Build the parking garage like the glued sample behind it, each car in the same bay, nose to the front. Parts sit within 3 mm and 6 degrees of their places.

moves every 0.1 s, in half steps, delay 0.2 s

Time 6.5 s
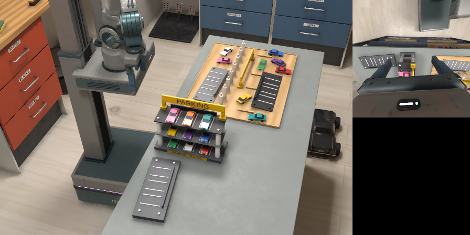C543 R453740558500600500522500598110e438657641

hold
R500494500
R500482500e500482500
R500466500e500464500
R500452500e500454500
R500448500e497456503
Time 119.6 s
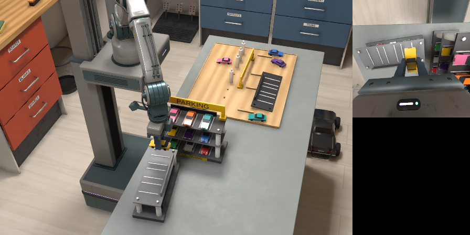C543 R472772502498600501525499597028e454664572

R500512500
hold
hold
hold
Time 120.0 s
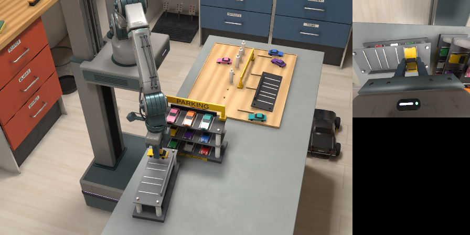C543 R471779500498600501521499598028e453668568

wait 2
R500516500499500499500
R500530500497502497500
R500532500
R500520500500502497500
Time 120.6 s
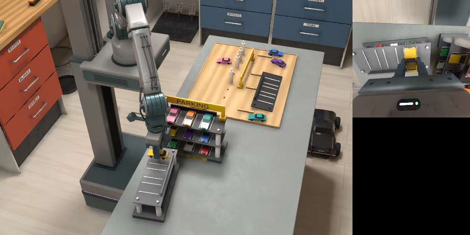C543 R471780500499600501521500598028e453668568

R500512500
R500506500
hold
hold
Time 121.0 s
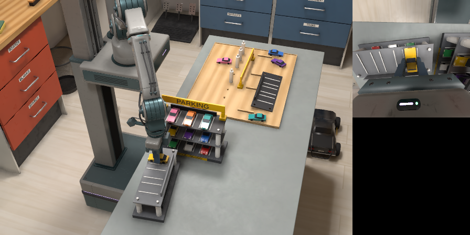C543 R471785500500600500523500597028e453670566

hold
hold
R500500500500500500514
hold
hold
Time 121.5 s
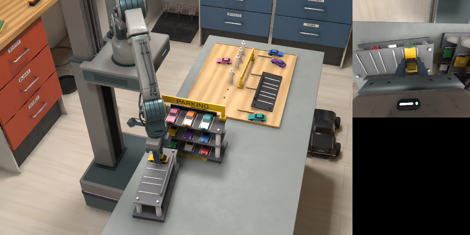C543 R471785500501600500523500597028e453671566

hold
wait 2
R500482503
R503462506
R516434521500502500500
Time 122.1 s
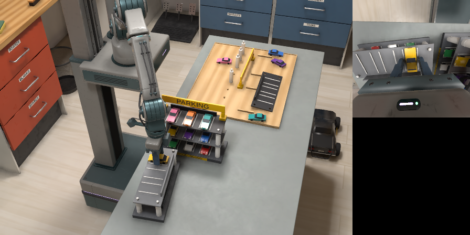C543 R471785500501600500523500597042e453671566

R530416538500504500500
R539410549500504500500
R543416556500506500505
R555424567501508501500
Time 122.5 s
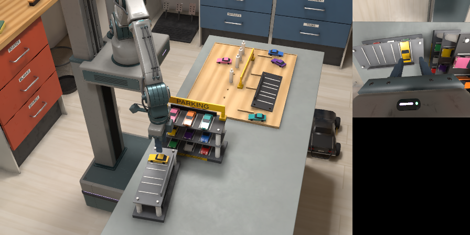C543 R475770505501600500524500597042e453663573

R566430581501508501500
R573438591500510500500
R575448595501510499500
R576456597501510499500
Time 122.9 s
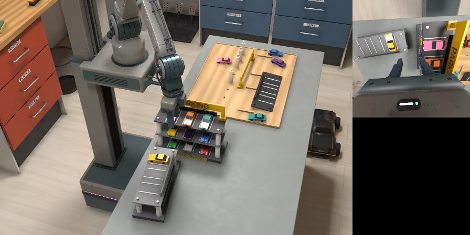C543 R488755520500600500529500596047e456652587

R578462598500510500503
R581470601501510501500
R582478602501510501497
R582486602500512500500
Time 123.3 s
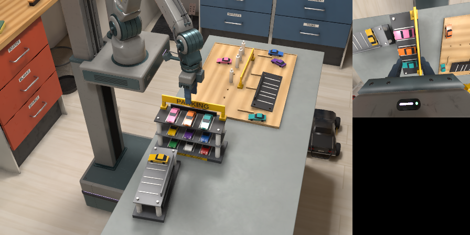C543 R504746541501600499537500593050e459644602

R582490602500512500500
R582496602501510499500
R583504601501510499500
R582510602500510500500
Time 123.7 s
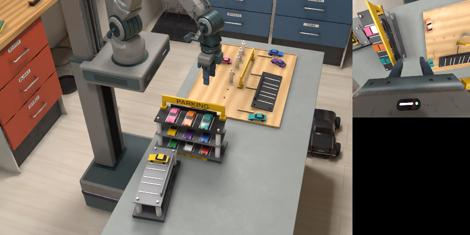C543 R521743562500600500544500590046e462642612

R582514602500510500500
R582520602500510500500
R581524601501512499500e547516512
R581528601501512499500
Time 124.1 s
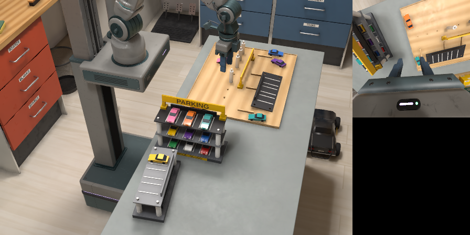C543 R538745583500600500551500586046e469643617

R579532599500510500500
R579536599500510500500
R579538599500510500500
R579542596501510499500
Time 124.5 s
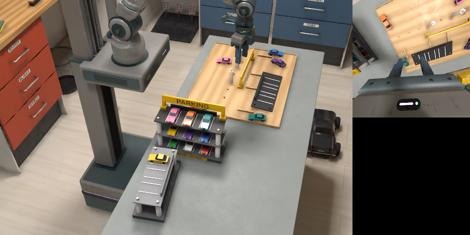C543 R555752604500600500557500582046e480647621

R579544596500510497500
R576546597499510499500
R576546597500510500500
R576548597501510499500
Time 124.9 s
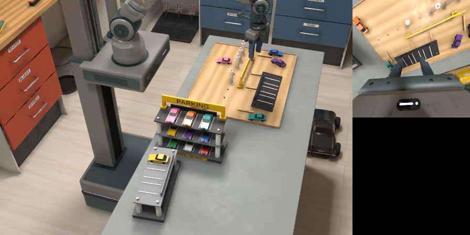C543 R572760624500600500563500577046e494655627

R578550595501510499500
R575552595500508497500
R575554595499508499500
R572556590499510499500
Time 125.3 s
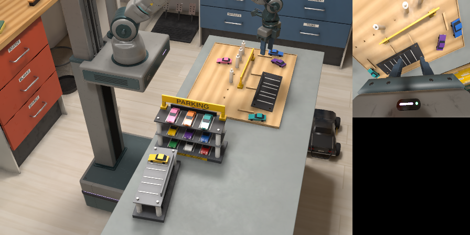C543 R588770644500600501569500572046e509668636

R569560584501510499500
R560568573501508499500
R550572560501506499500
R530564538
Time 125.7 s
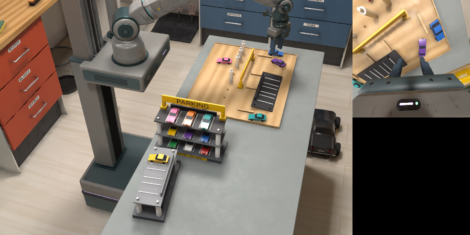C543 R602783662500600500574500568046e521688648

R514548517
R506526503
R503512500499500499500
R500504500
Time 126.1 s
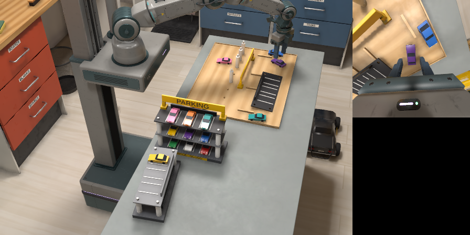C543 R608795669500600501575500566046e526706653

R499502499500500500500
hold
hold
hold
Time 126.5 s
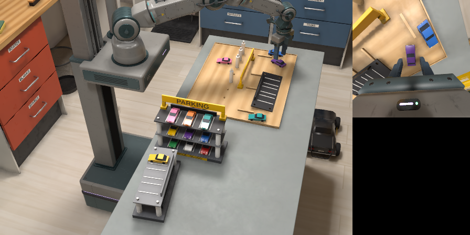C543 R608796669500600500575500566046e527707654

R499520499
R499540499501502499500
R500542497
R500526497
R499516499
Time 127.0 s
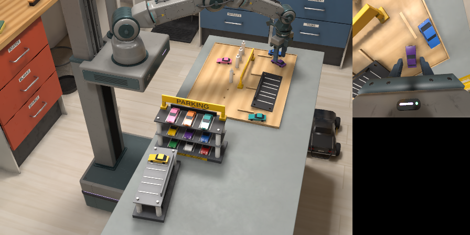C543 R608800669500600501575499566046e527709653

R500510500
hold
hold
hold
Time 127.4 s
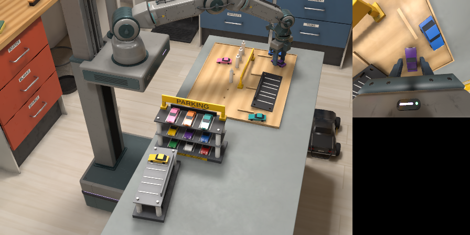C543 R608804669501600501576499565046e528712653

R500500500500500500460
R500500500500500500460
R499500499500500500460
R499498499500500500490
R500498500500500500490
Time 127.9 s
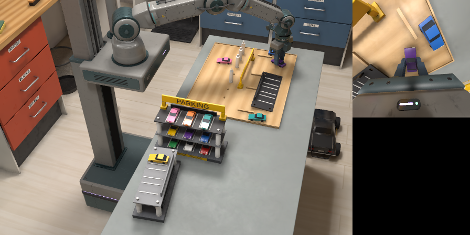C543 R608804669501600501576499565028e528712653

R500500500500500500490
hold
hold
R500498500
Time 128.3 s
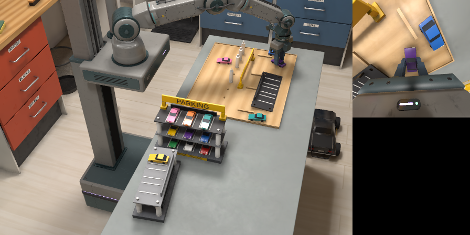C543 R608804669501600501576499565028e528712653

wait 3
R499482499
R496462493
R477442469500498500500
R455436440500494500500
R439434416500492500500
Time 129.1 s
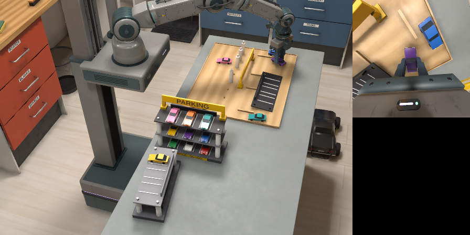C543 R608800668501600501576499565028e527708653

R428442405501490501500e457390436
R425448399500490503500e452402431
R424450398500490503500
R425448399499490501500
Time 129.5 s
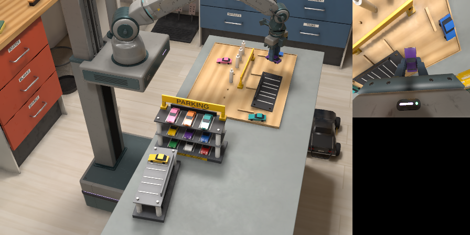C543 R596788653501600501572498569028e520685643

R424448401499490501500
R424446401499490501500
R425446399501490501500
R425446399501490501500
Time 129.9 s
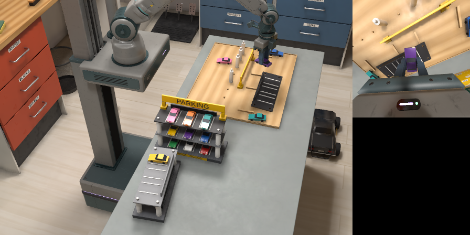C543 R581777633501600501567499574028e508668631

R425446399500492503500
R426448401499492501500
R426448401500490500500
R425450399500490500500
